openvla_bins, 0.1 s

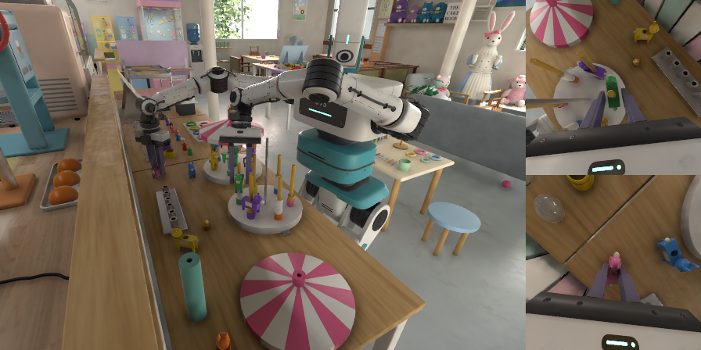R -422 -22 1092, -2 88 48, 93 20 -32, 24. L -75 16 871, -3 100 8, -100 -4 2, 38. Base. Camera 549, 2 -88 -48

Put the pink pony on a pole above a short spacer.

128 124 126 128 128 128 0 128 125 126 128 128 128 76 128 128 128
